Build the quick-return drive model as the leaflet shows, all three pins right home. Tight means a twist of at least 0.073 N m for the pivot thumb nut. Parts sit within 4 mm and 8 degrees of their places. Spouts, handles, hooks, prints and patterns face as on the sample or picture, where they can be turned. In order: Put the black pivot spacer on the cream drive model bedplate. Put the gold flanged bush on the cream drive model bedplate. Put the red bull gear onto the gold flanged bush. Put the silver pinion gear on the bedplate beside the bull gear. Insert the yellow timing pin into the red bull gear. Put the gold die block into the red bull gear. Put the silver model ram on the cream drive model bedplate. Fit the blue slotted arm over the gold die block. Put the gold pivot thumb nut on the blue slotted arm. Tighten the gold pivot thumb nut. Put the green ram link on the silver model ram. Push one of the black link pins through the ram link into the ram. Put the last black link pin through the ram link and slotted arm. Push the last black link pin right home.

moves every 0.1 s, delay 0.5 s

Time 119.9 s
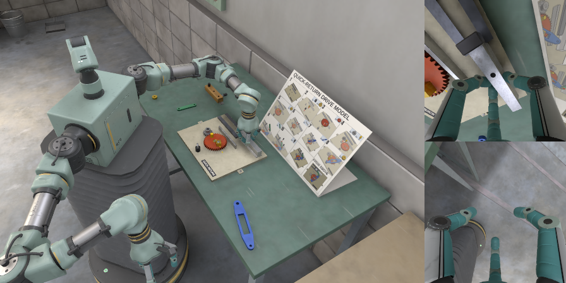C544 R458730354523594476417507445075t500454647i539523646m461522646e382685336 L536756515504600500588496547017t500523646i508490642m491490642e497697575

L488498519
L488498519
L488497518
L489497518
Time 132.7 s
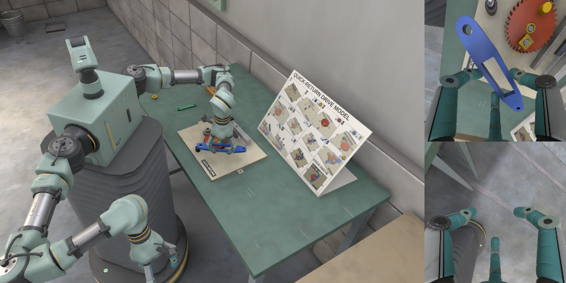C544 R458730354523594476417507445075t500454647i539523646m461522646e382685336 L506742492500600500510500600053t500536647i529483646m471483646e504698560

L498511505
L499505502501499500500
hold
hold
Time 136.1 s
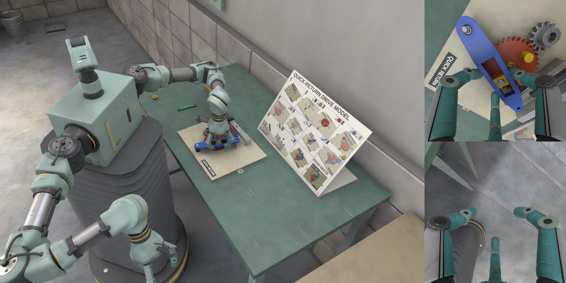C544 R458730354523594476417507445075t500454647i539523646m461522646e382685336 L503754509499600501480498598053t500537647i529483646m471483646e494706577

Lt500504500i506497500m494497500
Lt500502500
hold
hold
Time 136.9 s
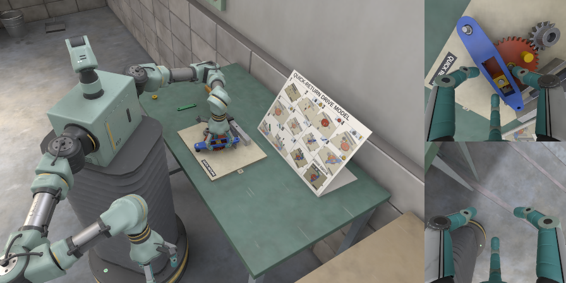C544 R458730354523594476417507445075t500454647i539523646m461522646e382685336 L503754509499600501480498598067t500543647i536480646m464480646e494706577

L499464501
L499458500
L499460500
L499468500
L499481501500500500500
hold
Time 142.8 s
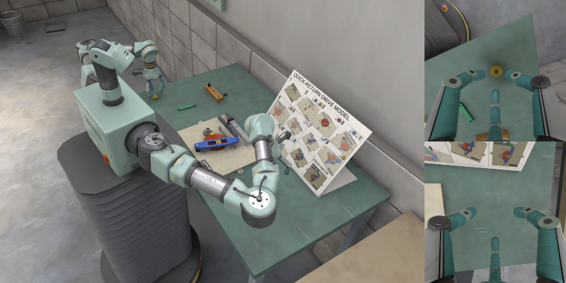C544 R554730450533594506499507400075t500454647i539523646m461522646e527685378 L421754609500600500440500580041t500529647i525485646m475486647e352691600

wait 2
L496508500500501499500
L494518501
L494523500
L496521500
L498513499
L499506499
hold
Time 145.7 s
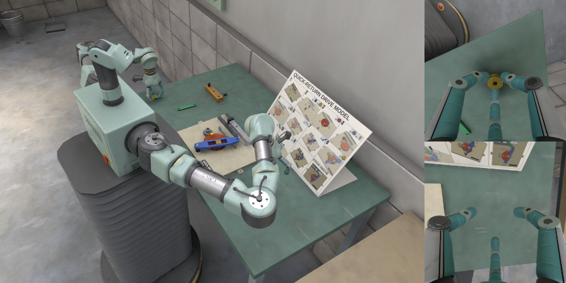C544 R554730450533594506499507400075t500454647i539523646m461522646e527685378 L420763609501600500440500580023t500519647i517490646m483490647e351693600

L523481461500503501500t500491496i490506495m512508494
L529491452500503501500e536506513
L532497447500503500500m511507494
L532498445500503500500
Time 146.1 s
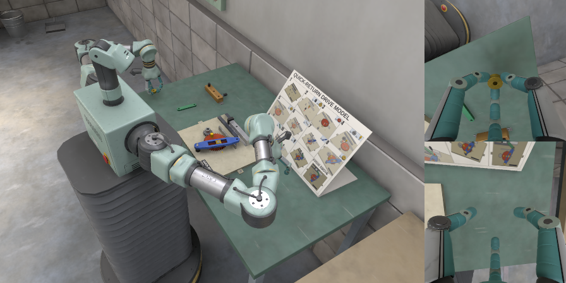C544 R554730450533594506499507400075t500454647i539523646m461522646e527685378 L420753609501600500440500580023t500520647i517490646m483490647e350690600

L532499445499503500500
L532499445499503500500
L532499445499503500500
L532498445500503500500
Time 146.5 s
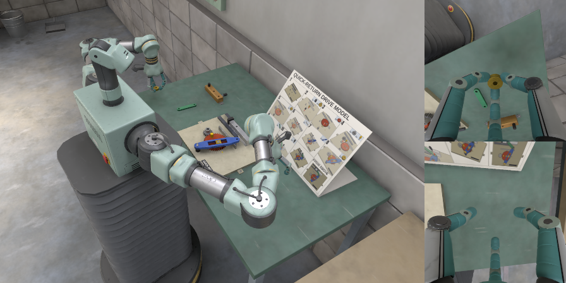C544 R554730450533594506499507400075t500454647i539523646m461522646e527685378 L428742597500600500442500582022t500519647i517491646m484490647e358691603

L532498445500503500500
L532499445500503500500
L531499445499503500500
L531499445499503500500
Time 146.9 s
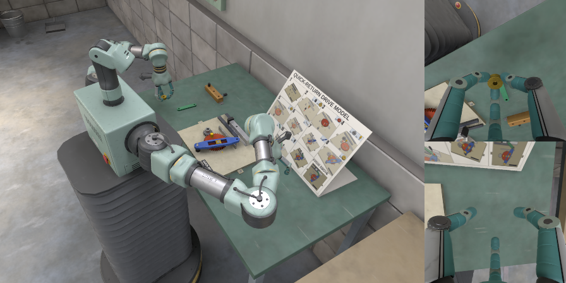C544 R554730450533594506499507400075t500454647i539523646m461522646e527685378 L438742580500600500445500583022t500519646i517491646m484490647e377695606

L531498446499504499500
L532499446
L532499446500503499500e564496466
L531499445500503500500e561494463
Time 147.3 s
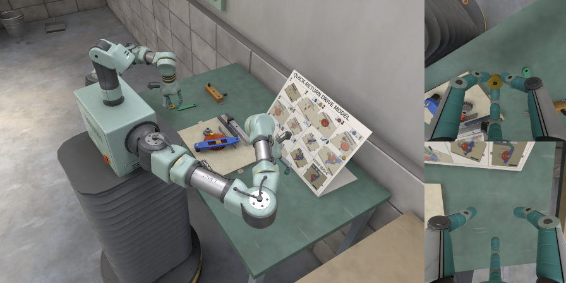C544 R554730450533594506499507400075t500454647i539523646m461522646e527685378 L451742558500600501448499586022t500519646i517491646m484490647e402699605

L531498446500503500500
L530499447499503500500
L527501453499503499500
L521505462
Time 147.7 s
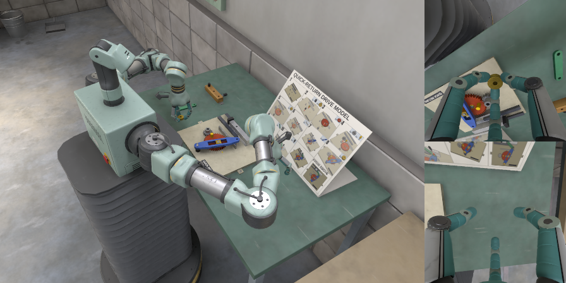C544 R554730450533594506499507400075t500454647i539523646m461522646e527685378 L463742538500600500452500588022t500519646i517491646m484490647e428702596

L513510475500502499500
L507514486
L502511495
hold
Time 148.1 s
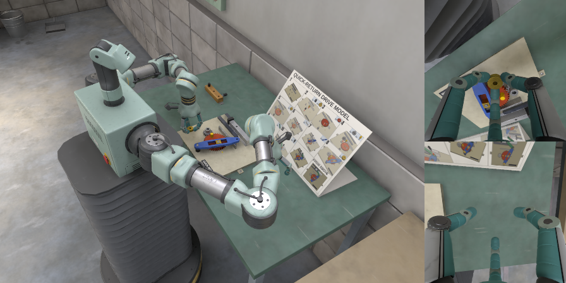C544 R554730450533594506499507400075t500454647i539523646m461522646e527685378 L474742519499600500455499589022t500519646i517491646m484490647e449700581

hold
hold
hold
hold
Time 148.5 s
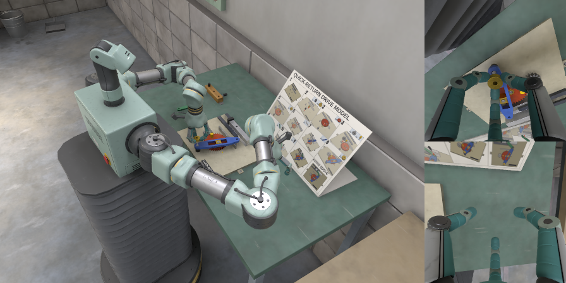C544 R554730450533594506499507400075t500454647i539523646m461522646e527685378 L481745508500600500457500591022t500519646i517491646m484490647e457702572

hold
Lm510508495
hold
hold
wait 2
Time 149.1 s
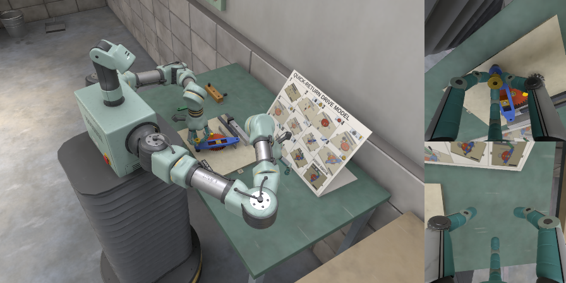C544 R554730450533594506499507400075t500454647i539523646m461522646e527685378 L481747508500600500458500591022t500519646i517491646m484490647e457703572

hold
hold
hold
hold
hold
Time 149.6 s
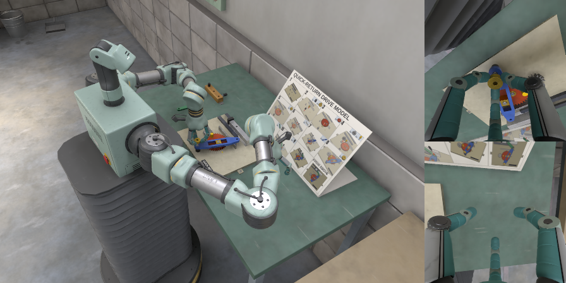C544 R554730450533594506499507400075t500454647i539523646m461522646e527685378 L481747508500600500458500591022t500519647i517490646m483491647e457703572

L498501500
L498505500
L498508500501500500500
L498508500
L498505500
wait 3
L499499500500521500500
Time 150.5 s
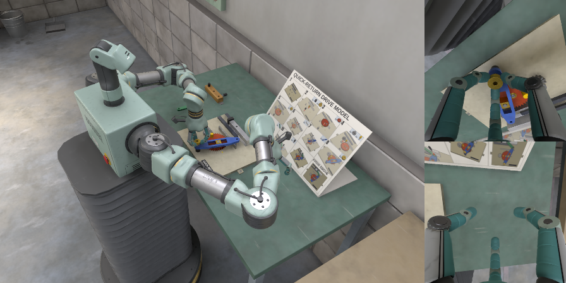C544 R554730450533594506499507400075t500454647i539523646m461522646e527685378 L481749508500600500458500591022t500519647i517490646m483491647e457704572

L499499500500543500500i492505496m510506495
L499499500500559500500t500492497
L499499500499563501500i493505497m509506496
L499499500500563501500m509506496
L499499500500563501500
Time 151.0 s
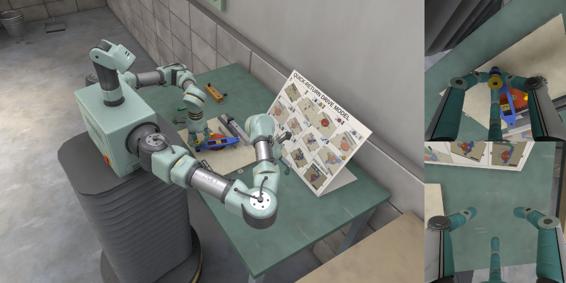C544 R554730450533594506499507400075t500454647i539523646m461522646e527685378 L481750508500600501458499591022t500519646i517490646m483490647e457705571

L498499500500563500500
L498499500499563500500m508506496e501482500
L498499500499563500500t500493497
L498499500500564500500
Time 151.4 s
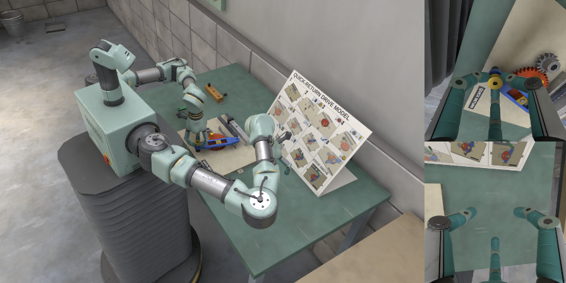C544 R554730450533594506499507400075t500454647i539523646m461522646e527685378 L481750508500600501517499599023t500519647i517490646m484490647e457698573

L498499500500564500500
L498499499500564500500
L498499500500563501500
L498499500500563501500
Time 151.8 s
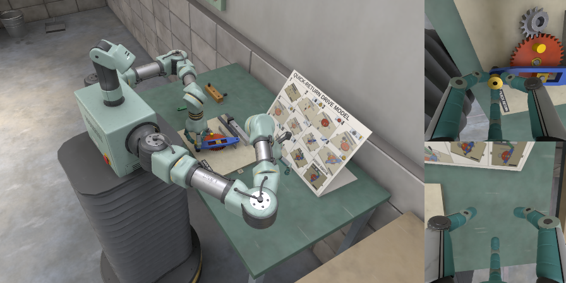C544 R554730450533594506499507400075t500454647i539523646m461522646e527685378 L481750507500600501581500559023t500519647i517490646m484490647e458690573

L498499500500563501500
L498499499499563500500
L498499500499564500500
L498499500499564500500
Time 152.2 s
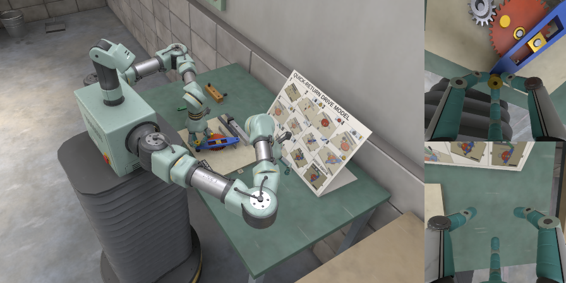C544 R554730450533594506499507400075t500454647i539523646m461522646e527685378 L481750507500600501599500485023t500519647i518491646m484490647e459682573

L498499500500564500500
L498499500500563500500
L498499500500563500500
L498499500500563501500
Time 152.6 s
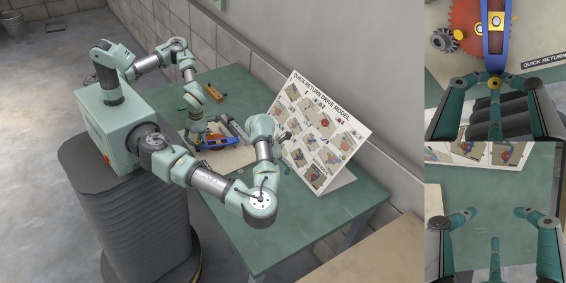C544 R554730450533594506499507400075t500454647i539523646m461522646e527685378 L481750507499600501560501420023t500519647i518491646m484490647e459674571

L498499500500564501500
L498499500500564501500
L498499500499564500500
L498499500499563500500
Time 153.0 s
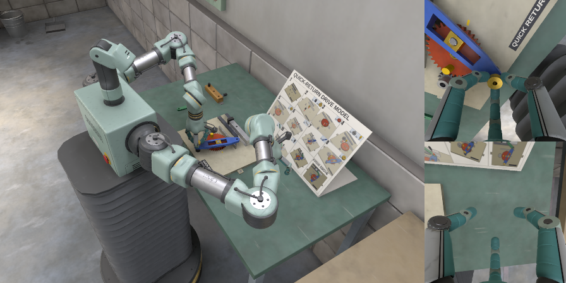C544 R554730450533594506499507400075t500454647i539523646m461522646e527685378 L480750508500600501486501401023t500519646i518490646m484490647e459667570

L498499500500563500500
L499499500500563500500e501492493
L499499500500564500500
L499499500500560501500
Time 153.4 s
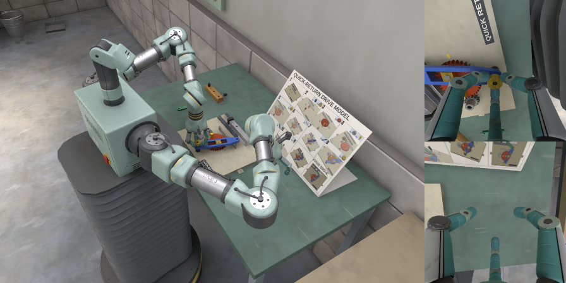C544 R554730450533594506499507400075t500454647i539523646m461522646e527685378 L480750508499600501420500439023t500519646i517490646m483490647e460661567

L499499500500542500500
L498499500500521500500
hold
hold
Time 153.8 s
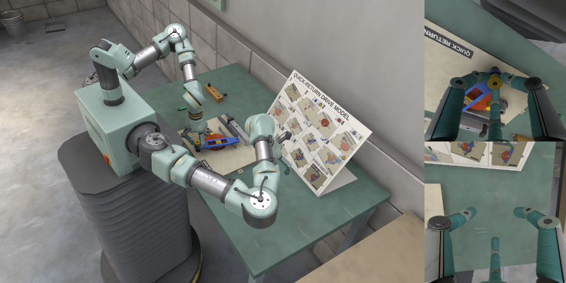C544 R554730450533594506499507400075t500454647i539523646m461522646e527685378 L481750508500600501401500512023t500519646i517490646m483490647e460657565

hold
L498499500500498500500t500495498i495504497m507504497
L498499500500496500500t500498499i498501499m502501499
L498499500500492500500t500501500i501500500m499500500
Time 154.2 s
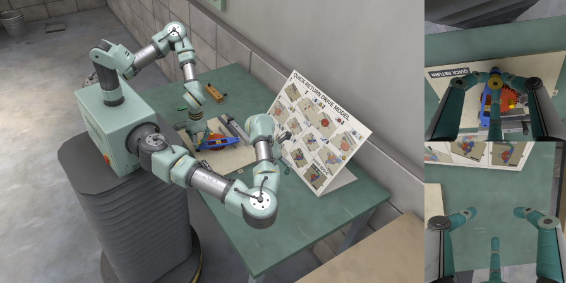C544 R554730450533594506499507400075t500454647i539523646m461522646e527685378 L481750508500600501421499562023t500519646i517490646m483490647e460655563

L499499500500486500500t500502500i502499500m498499500
L499499500500469500500t500503500i503498500m497499500
L499499500500452500500t500503500
L498499500500440499500m498499500
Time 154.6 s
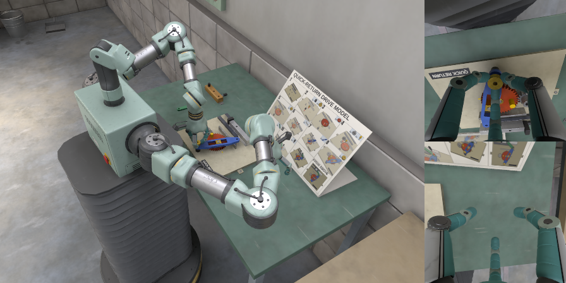C544 R554730450533594506499507400075t500454647i539523646m461522646e527685378 L481750508500600501422500563023t500519646i517490646m483490647e460655563

L498499500500435499500
L498499500500434499500t500501500i501500500
L499499500500434500500
L499499500500435500500
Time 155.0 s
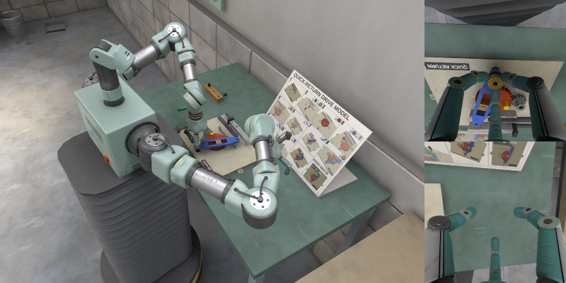C544 R554730450533594506499507400075t500454647i539523646m461522646e527685378 L481750507500600501409499542028t500522647i519489646m480489647e460655564

L499499500500435500500
L499499500501434499500
L498499500501434499500
L498499500500434499500
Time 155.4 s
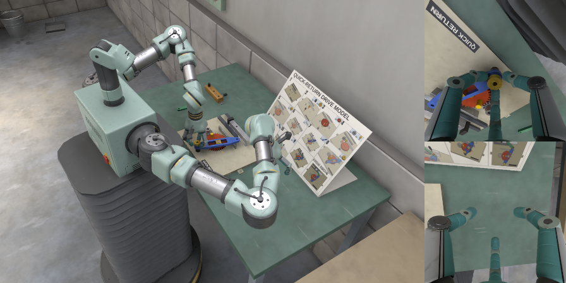C544 R554730450533594506499507400075t500454647i539523646m461522646e527685378 L480750507500600500403500475032t500524647i520488646m479488647e460660566

L498499500500435499500
L499499501500435499500e499522506
L499499501500434500500
L499499500500434500500
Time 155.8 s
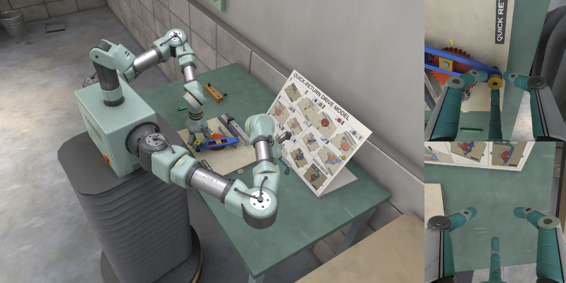C544 R554730450533594506499507400075t500454647i539523646m461522646e527685378 L481750507500600501460501408032t500524647i521488646m479488647e459665568

L499499500500434500500
L498499500501435499500
L498499500500435499500
L498499500500435499500
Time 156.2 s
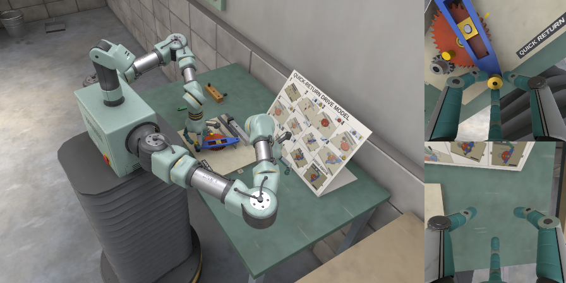C544 R554730450533594506499507400075t500454647i539523646m461522646e527685378 L481750507500600501528501404032t500524647i521488646m479488647e459671571

L498499500500434500500
L498499500500434500500
L499499500500434500500
L499499500501434500500e499526499
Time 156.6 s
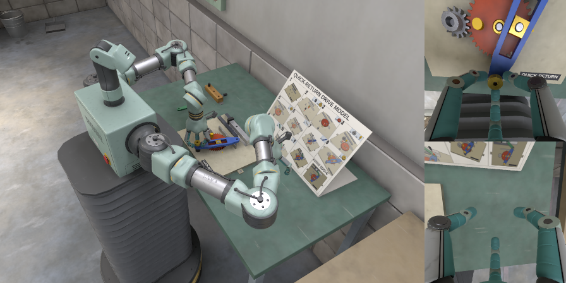C544 R554730450533594506499507400075t500454647i539523646m461522646e527685378 L481750508499600500589501454032t500524647i521488646m479488647e459679572

L499499500501435500500
L498499500501435499500
L498499500500435499500
L498499500500434499500
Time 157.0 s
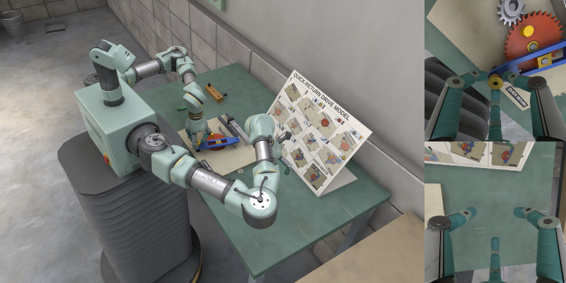C544 R554730450533594506499507400075t500454647i539523646m461522646e527685378 L480750508500600500591500542032t500524647i521488646m479488647e458686573

L499499500500434500500
L499499500500435500500
L499499500500438500500t500496500i497502500m505503499
L499499500500455499500t500495500i496502500
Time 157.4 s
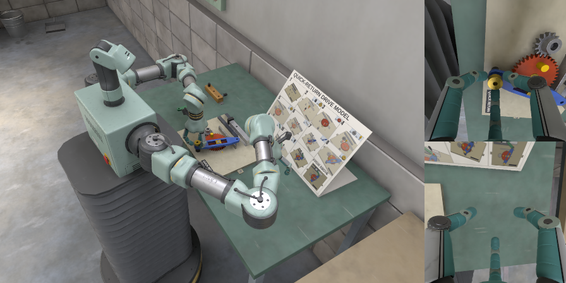C544 R554730450533594506499507400075t500454647i539523646m461522646e527685378 L481750508500600501533499594032t500524647i521488646m479488647e458695573

L498499500501474500500t500495500m505503500
L498499500501489500500t500499500i496502500m501500500
L498499500500494500500t500498499i498501499m503502499
L498499500500499500500t500494497i494503497m507504496
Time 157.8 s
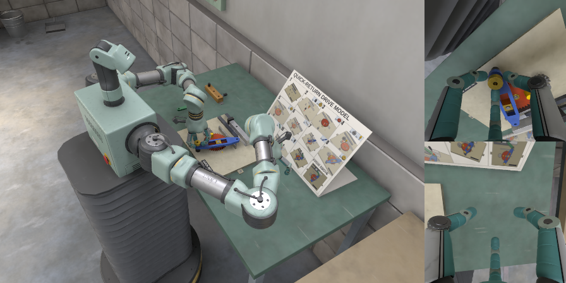C544 R554730450533594506499507400075t500454647i539523646m461522646e527685378 L481750508500600500455500589032t500524647i521488646m479488647e457704572

L498499500500502500500t500493497i494504497m508505496
L498499500500507500500t500495498i495503498m506504497
L499499500500513500500
L499499500500530500500m506504497
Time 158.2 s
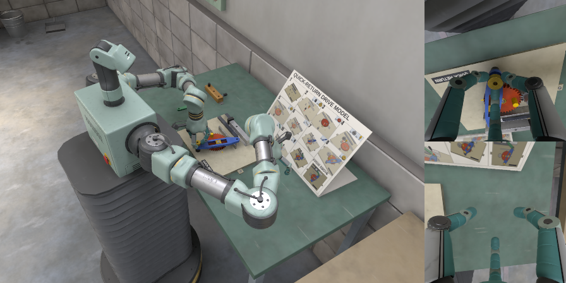C544 R554730450533594506499507400075t500454647i539523646m461522646e527685378 L481750508500600501428499570026t500521647i518490647m482489647e457708571

L499499500500548500500i496503498e501486504
L498498500500560500500
L498498500499565500500
L498499500499566500500t500494498i494503498m507505497
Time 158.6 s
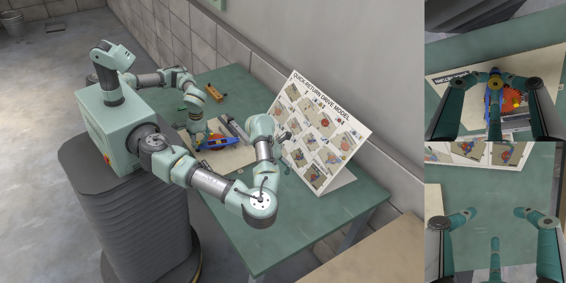C544 R554730450533594506499507400075t500454647i539523646m461522646e527685378 L481751507500600501431499572024t500520646i517490646m482489647e457708571

L499499500500566500500i494504497m508505496
L498499500500566500500t500493497i493504497
L499499500500566500500m509505496
L499499500500566501500
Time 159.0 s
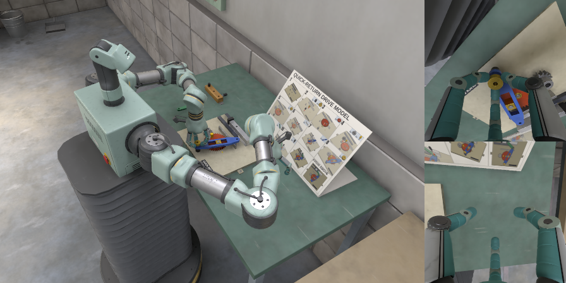C544 R554730450533594506499507400075t500454647i539523646m461522646e527685378 L481750507500600501481499598024t500520647i517490646m482490646e457703572

L499498500500566501500
L498498500500566500500
L498498500499566500500
L498499500499566500500e500481500
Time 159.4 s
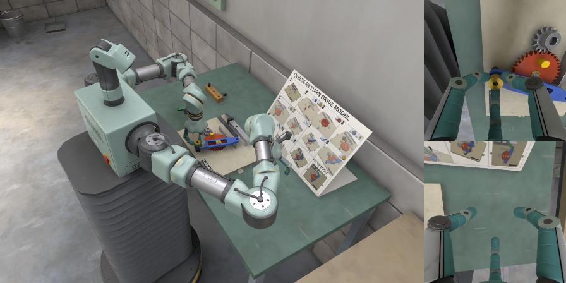C544 R554730450533594506499507400075t500454647i539523646m461522646e527685378 L481751507500600501558499581024t500520647i517490646m483490646e458694573

L498499500500566501500
L498499500500566500500
L498499500500566500500
L498498500500566500500
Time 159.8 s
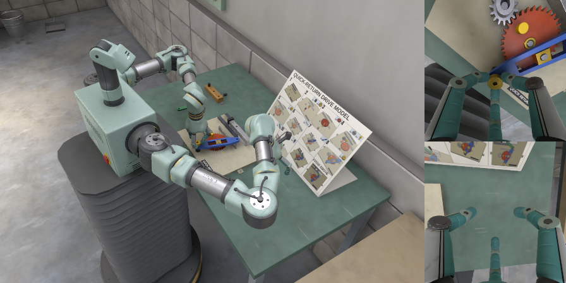C544 R554730450533594506499507400075t500454647i539523646m461522646e527685378 L481751508500600501599500514024t500520646i517490646m483490646e458685573

L499498500500566501500m507506497
L499498500500566501500
L499499500499566501500
L498499500499566500500
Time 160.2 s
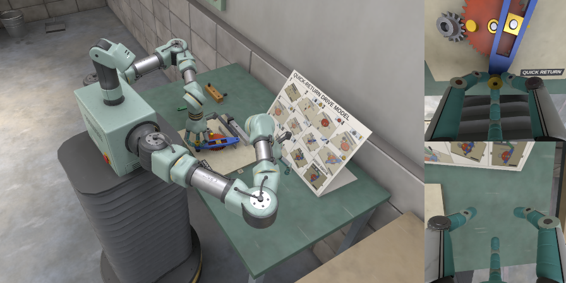C544 R554730450533594506499507400075t500454647i539523646m461522646e527685378 L481751508500600501584501446024t500520646i518490646m483490646e459677572

L498499500499566500500
L498499500500566500500e500486495
L498499500500566500500
L498499500500566500500
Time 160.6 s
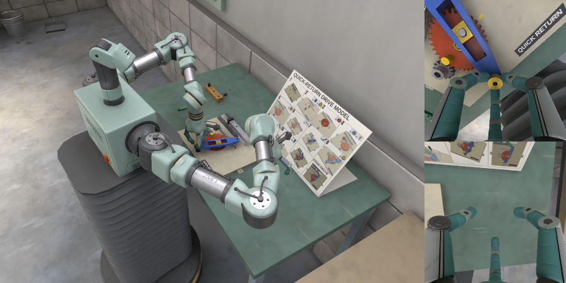C544 R554730450533594506499507400075t500454647i539523646m461522646e527685378 L481751508499600501519501402024t500520646i517490646m483490647e460669570

L498498500500566500500
L499499500500567501500
L499499500500567501500
L499499500500566501500
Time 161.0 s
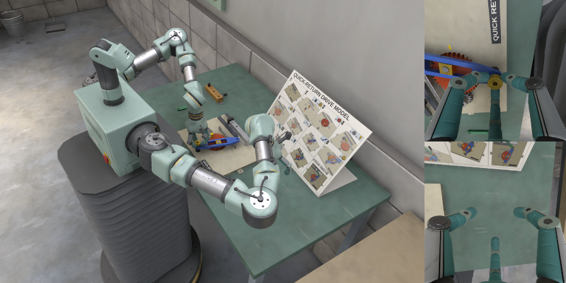C544 R554730450533594506499507400075t500454647i539523646m461522646e527685378 L481751508500600501434500425024t500520646i517490646m483490647e460664568

L498499500500562500500
L498499500500544500500
Lt500494498i493505496m509505495
Lt500495498i495505497m508504496
